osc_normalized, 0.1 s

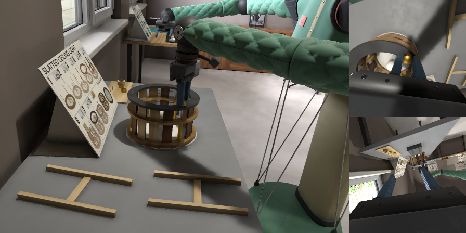R 702 -524 973, 15 89 -42, -99 17 1, 66. L 673 336 922, 0 0 -100, 52 85 0, 25. Camera 791 1214 1259, -10 -91 -41, -99 8 8

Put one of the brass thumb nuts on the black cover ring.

[0.000, 0.000, 0.000, 0.000, 0.000, 0.000, -0.21, 0.000, 0.000, 0.000, -0.002, -0.001, -0.320, 1.00]
